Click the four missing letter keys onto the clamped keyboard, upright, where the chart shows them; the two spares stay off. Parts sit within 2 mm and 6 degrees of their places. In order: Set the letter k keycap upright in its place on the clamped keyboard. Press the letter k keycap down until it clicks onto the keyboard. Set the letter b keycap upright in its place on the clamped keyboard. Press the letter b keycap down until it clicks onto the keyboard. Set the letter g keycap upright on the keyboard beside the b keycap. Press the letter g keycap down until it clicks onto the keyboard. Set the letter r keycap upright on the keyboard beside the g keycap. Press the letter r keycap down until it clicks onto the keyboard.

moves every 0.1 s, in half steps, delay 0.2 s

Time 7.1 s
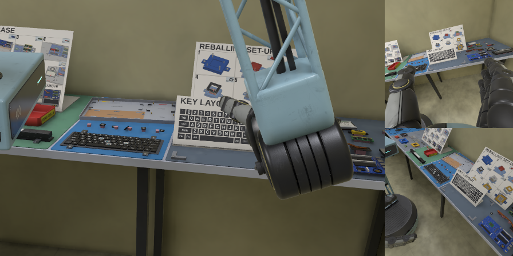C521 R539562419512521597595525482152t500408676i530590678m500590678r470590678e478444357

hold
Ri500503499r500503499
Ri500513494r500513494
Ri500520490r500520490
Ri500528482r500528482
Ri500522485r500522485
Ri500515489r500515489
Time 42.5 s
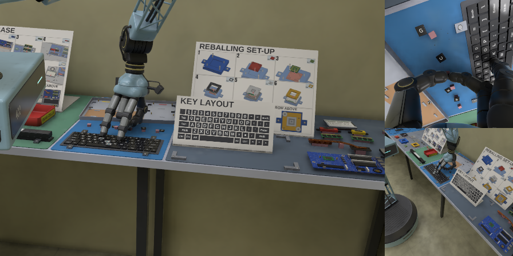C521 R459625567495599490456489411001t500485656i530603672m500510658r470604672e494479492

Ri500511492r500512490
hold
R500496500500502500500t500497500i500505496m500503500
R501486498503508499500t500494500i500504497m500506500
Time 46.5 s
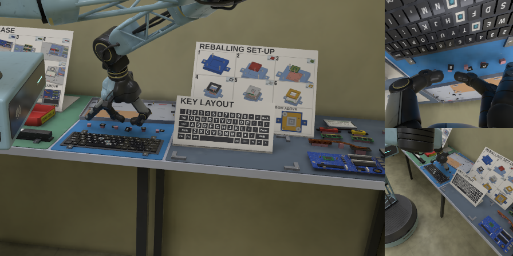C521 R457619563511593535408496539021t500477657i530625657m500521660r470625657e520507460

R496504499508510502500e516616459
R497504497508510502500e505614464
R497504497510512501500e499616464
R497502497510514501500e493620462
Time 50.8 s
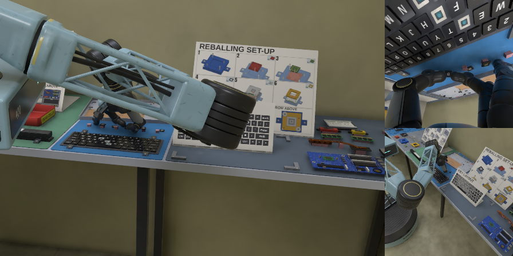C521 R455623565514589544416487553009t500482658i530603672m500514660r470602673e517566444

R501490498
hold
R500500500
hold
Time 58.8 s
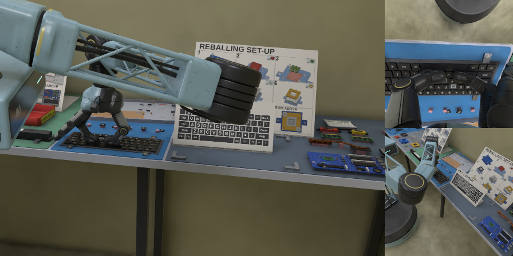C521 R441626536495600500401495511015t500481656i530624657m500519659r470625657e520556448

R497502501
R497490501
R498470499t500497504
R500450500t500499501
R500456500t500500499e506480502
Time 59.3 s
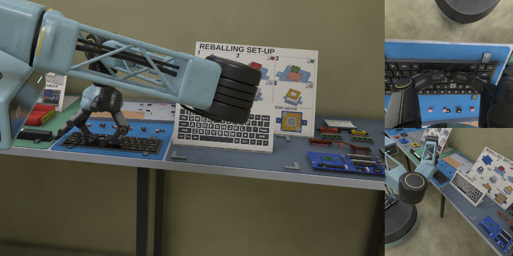C521 R441624536495600500401495511017t500479659i530624657m500519660r470625657e520554448

R500480500t500501498
hold
hold
R512488514510500495500
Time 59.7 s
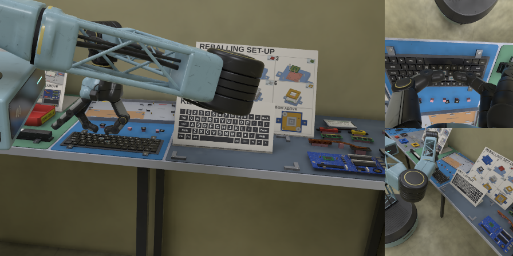C521 R441617536495600500401495511016t500479659i530624657m500519660r470625657e521552449

R524474531523500488500t500497500m500503500
R534462543533502483500
R540454551538502481500e509482478
R549448562543502478500e508488475
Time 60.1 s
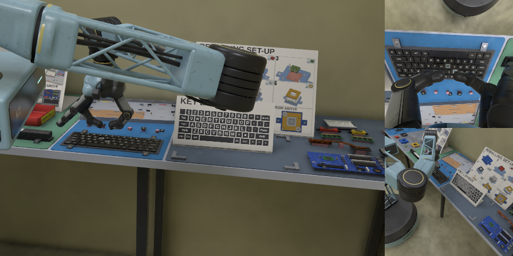C521 R445613542502599514401501512020t500478658i530624657m500520660r470625657e522548447

R557446571547502478500
R563448577542502480500
R564452580535502482500
R569462586523502488500
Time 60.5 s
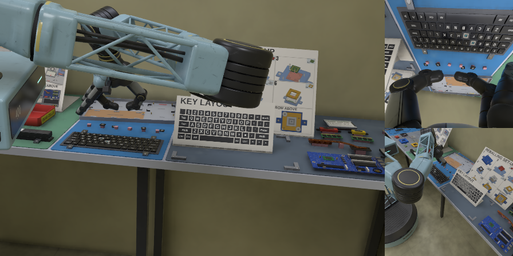C521 R458601557517589542402511515022t500476658i530624657m500522660r470625657e523545442

R573474585508502494500
R572500570484502503500e495476541
R562526550464502514500e490474558
R544544525453502521500e486480563
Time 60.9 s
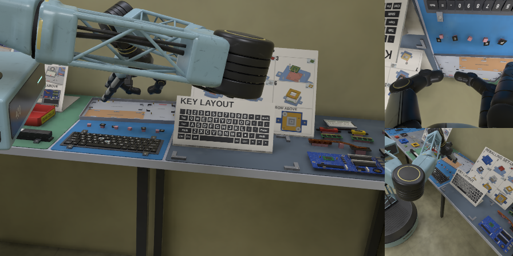C521 R473597574521587545403515517022t500476658i530624657m500522660r470625657e523541447

R530552505449502521500e480494567
R520556492449502521500t500500499
R514556488451504522500
R510550489456504519500
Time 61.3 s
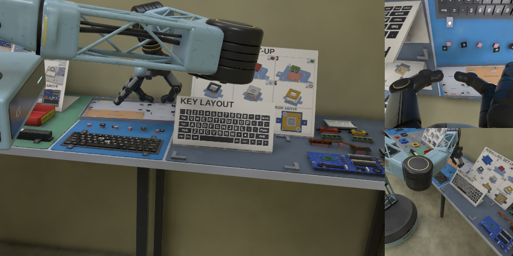C521 R480608575507599511401505514022t500476658i530624657m500522660r470625657e519539461

R508542490461502517500
R507534492468500513500
R506526494476500509500
R504514495
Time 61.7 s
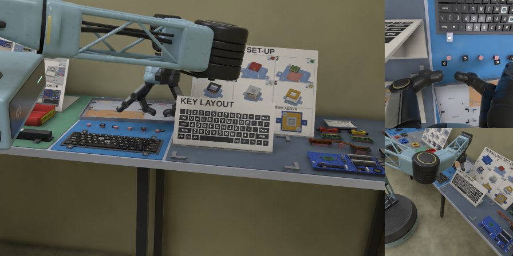C521 R481617572493598482401496515022t500476658i530624657m500522660r470625657e514541473

R501504498496500501500
hold
hold
R500500500
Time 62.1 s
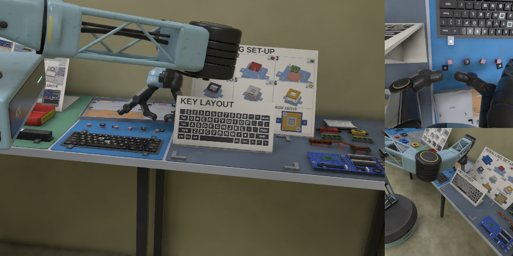C521 R482619572491597476401495516022t500476658i530624657m500522660r470625657e513542475

R501504498
R502508494
R504510495
R504508495
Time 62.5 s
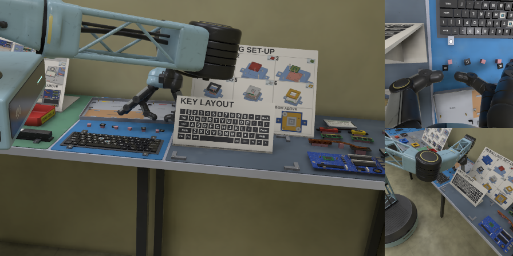C521 R482620571491597477401495516022t500476658i530624657m500522660r470625657e513542475

R502508494
R502508494e500514494
R502508494e500514494
R501510496e501506498
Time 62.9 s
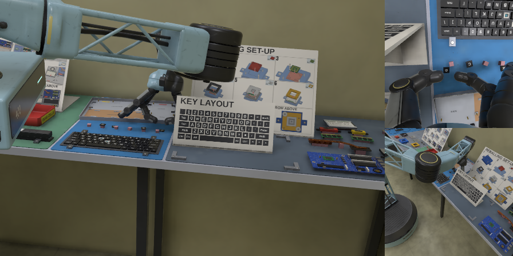C521 R482622570491597477401495516022t500476658i530624657m500522660r470625657e513544474

R501510496501500498500
R501508498
R501508498
R501508498
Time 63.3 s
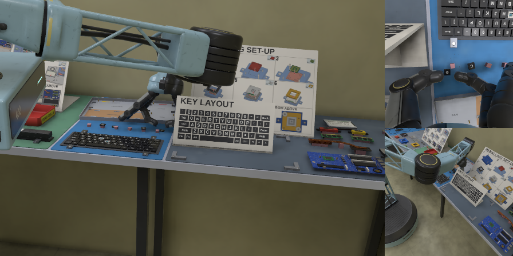C521 R483624570492597477401496516022t500476658i530624657m500522660r470625657e513545473

R501508498
R501508498
R500508500
R500506500
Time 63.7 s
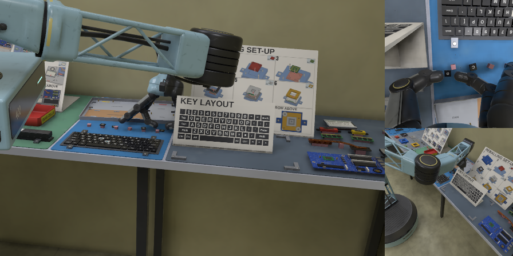C521 R483626569492597477401496516022t500476658i530624657m500522660r470625657e513545473

R500504500
R500504500
R500504500
R500500500
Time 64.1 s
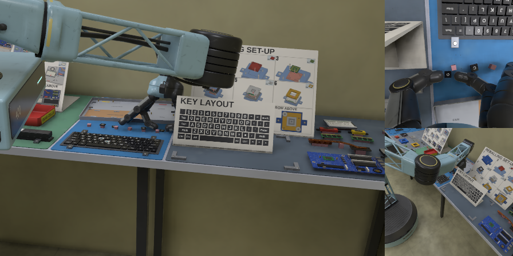C521 R483627569492597477401496516022t500477657i530624657m500522660r470625657e513546473

hold
Rt500499501
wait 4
R500502500
Rt500499502
hold
hold
R498504499t500503501m500496500
Rt500504500m500495500
Rt500504500m500495500
Rt500503500m500495500
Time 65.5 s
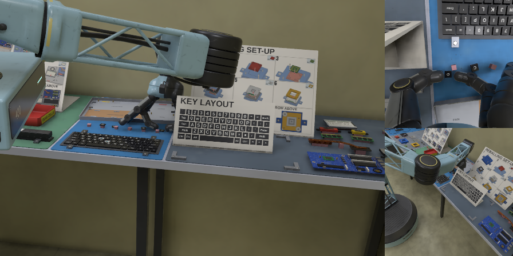C521 R483627569492597477401496516017t500478658i530624657m500519660r470625657e513546473

Rt500503501m500496500
hold
Rt500503501
Rt500499500m500498499
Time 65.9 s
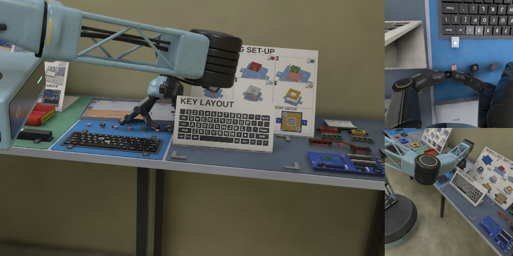C521 R483627569492597477401496516009t500482658i530624657m500514660r470625657e513546473

Rt500501499i500498502m500495497r500495504
Ri500493506m500494497r500493506
Rt500502499i500491508r500493506
Ri500491507r500492506
R500500500i500493505r500492506
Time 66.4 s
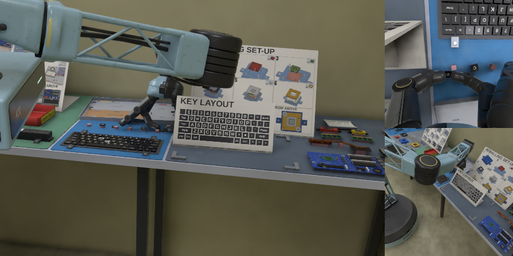C521 R483627569492597477401496516009t500481657i530619662m500513660r470621660e513546473

R501496498i500496503
R501490498r500492506
R503484499i500501499r500492506
R500478500m500496498r500492505
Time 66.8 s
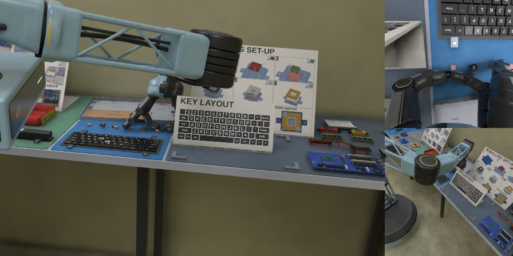C521 R483626569492597477401495516009t500481658i530609669m500513660r470616664e513545473

R500476500t500502499i500504497m500497499r500493505
R500482500i500507495r500496502
Ri500508494r500499500
Ri500507495r500502499
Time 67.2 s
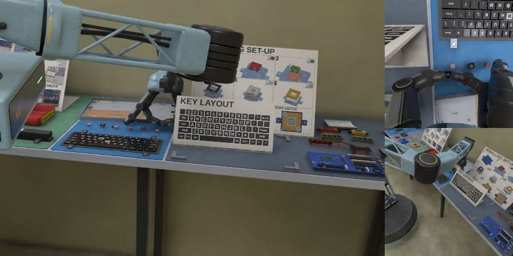C521 R483622569492597477401496516009t500481658i530609670m500513660r470607670e514543473

hold
R501498498
Rr500501499
hold
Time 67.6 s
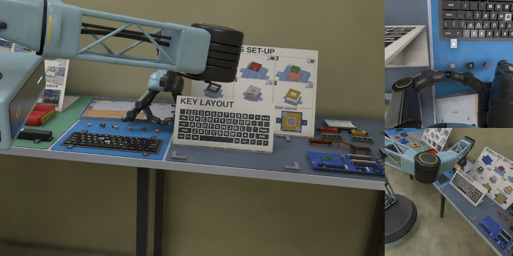C521 R483621569492597477401496516009t500481658i530615665m500513660r470609669e514543473

hold
R501498498
hold
hold
hold
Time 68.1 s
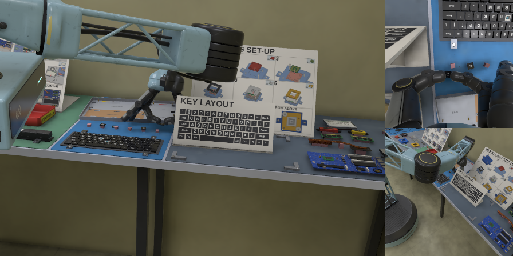C521 R483621569492597477401496516009t500481658i530616665m500513660r470610668e514542473

Ri500501499r500504497
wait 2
Rr500504497
Ri500502499r500504497
Rr500504497
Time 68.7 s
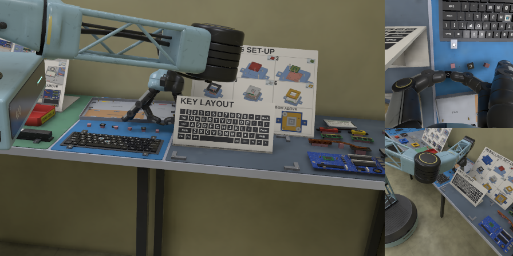C521 R483621569492597477401496516009t500481658i530613666m500513660r470614665e514542473

Rr500504497
hold
hold
hold
hold
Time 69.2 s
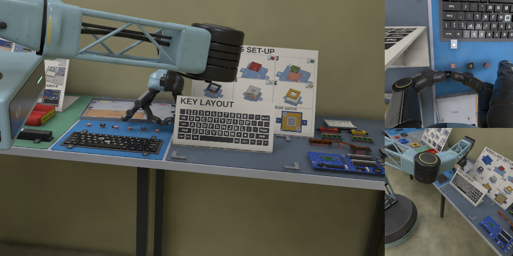C521 R483621569492597477401496516009t500481658i530615665m500513660r470619661e514542473

R497500501
hold
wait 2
R496488499509492499500i500506495r500505496
R494474498518484495500
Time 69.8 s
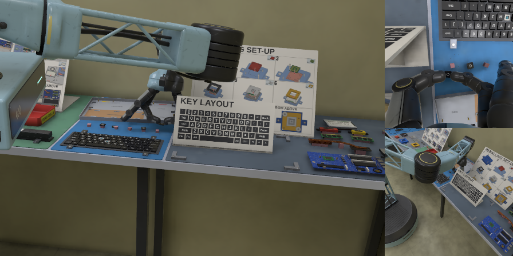C521 R483621569492597477401496516009t500481658i530615665m500513660r470619661e514542473

R491462495526478492500i500506494r500505496
R489456496531472489500i500507494r500504497e526482445
R487450496536466486500e526482439
R485444495537462483500e525480435
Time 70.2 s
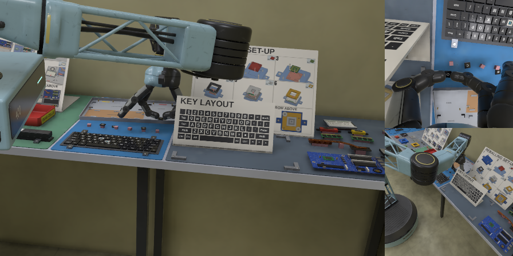C521 R481614569500600493400500500009t500481658i530622659m500513660r470625656e518539464

R483442494538462479500e523476436
R483446494537462476500e520478439
R481446494534462473500
R476444490533460471500
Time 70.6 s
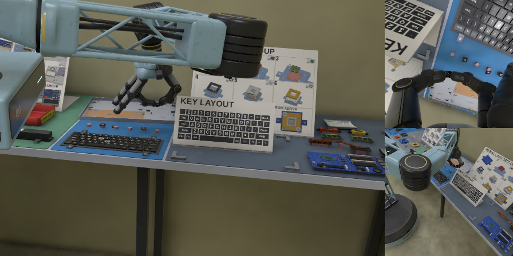C521 R478602569513596523405519474009t500481658i530626656m500513660r470626655e523534451

R467446485529458469500
R457450478523458469500
R438468463505456472500e503458490
R428494451485456476500e496446518
